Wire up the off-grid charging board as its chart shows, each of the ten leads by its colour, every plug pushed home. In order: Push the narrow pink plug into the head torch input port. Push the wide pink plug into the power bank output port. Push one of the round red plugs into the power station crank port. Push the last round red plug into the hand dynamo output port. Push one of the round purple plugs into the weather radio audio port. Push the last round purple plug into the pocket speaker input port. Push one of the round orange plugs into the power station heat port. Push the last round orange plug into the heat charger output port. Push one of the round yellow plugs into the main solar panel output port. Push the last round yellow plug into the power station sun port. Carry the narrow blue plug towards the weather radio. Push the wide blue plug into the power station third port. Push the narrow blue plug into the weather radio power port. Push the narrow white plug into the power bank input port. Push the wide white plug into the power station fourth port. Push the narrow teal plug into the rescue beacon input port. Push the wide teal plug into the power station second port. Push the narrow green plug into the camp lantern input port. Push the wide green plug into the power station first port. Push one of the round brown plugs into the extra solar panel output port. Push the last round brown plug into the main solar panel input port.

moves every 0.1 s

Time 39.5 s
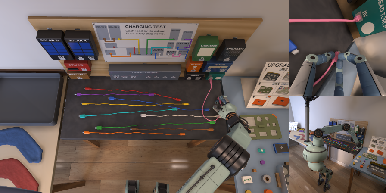C569 R612774348496559581586461533010t500483645i508505642m493511643e569671265

Rm497489499
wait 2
R499502500t500503499m500497500
R499501500t500501500m501500500
R499500501t500498500i502501500m498501500
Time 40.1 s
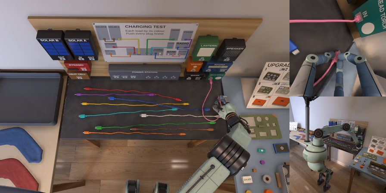C569 R612774348496559581586461533010t500483646i508505642m493512643e569671265

R500498501t500497500
R501497500i502501500m497500500
R501496500t500499500
R498493499500498500500t500499500i504503502m496500501
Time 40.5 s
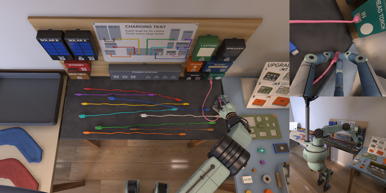C569 R612773349496559581586461533015t500481646i510506642m490512643e569670265

R496491498500497500500t500499501i506504503m494499502
R496492497500497500500t500498501i507504504m493499503
R496493498500497500500m494499502
R497495499i503502501
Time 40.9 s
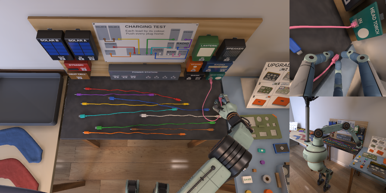C569 R610770348493559580585461536023t500479646i516509646m484511646e568667264

R499497499500499500500
R499498500500499500500i501501500
hold
hold
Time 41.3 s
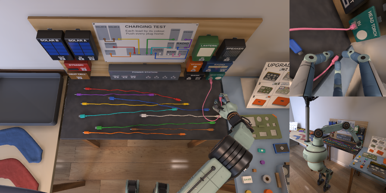C569 R610768347491559580584461538026t500479647i518511646m482511646e568666264

hold
hold
hold
hold
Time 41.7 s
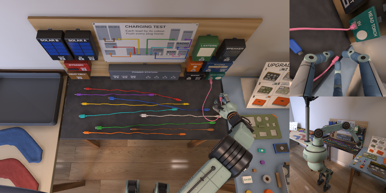C569 R610768347491559580584461538026t500479647i518511646m482511646e568666264

hold
hold
R503500501497500504500
R505500502495500508500
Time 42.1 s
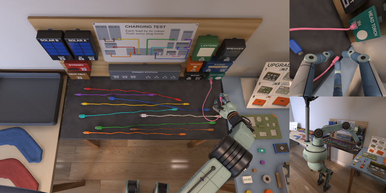C569 R610768348490560579585464538026t500479647i518511646m482511646e569666264

R505501502494500509500
R505501503494501509500
R505500503494501509500
R506501502494500509500
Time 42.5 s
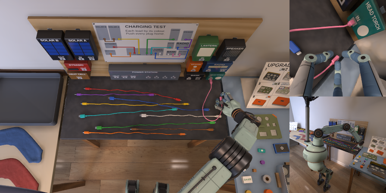C569 R612769349482565574589479540026t500479647i518511646m482511646e570671263

R506501502494500509500
R506501503494501509500t500499500i501500500m499500500
R506500503494501509500
R505501502494500508500
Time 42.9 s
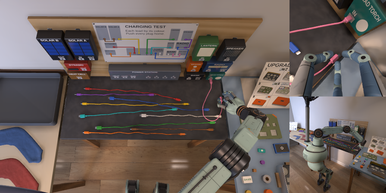C569 R614769349473569568591495541027t500478647i519511646m481511646e573679263

R504503502496500506500
R502506502498501504500
R500508501
R499508500t500505500i496498500m504498500
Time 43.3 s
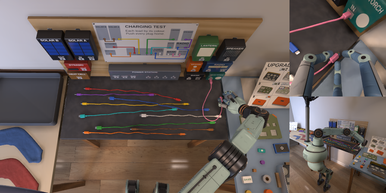C569 R615772350469570565592503540028t500478647i519511646m481511646e574686263

R500507499500500500500
Rt500505500
R499503500t500501499i499500499m499499500
R499503500t500501499i499499499m499499500
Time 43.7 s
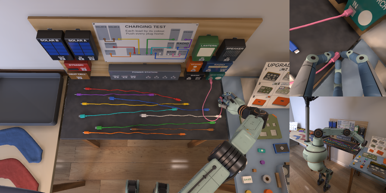C569 R616773349469570565592503540019t500482647i515509646m486510646e574687263

hold
hold
hold
hold
R498503500503500496500
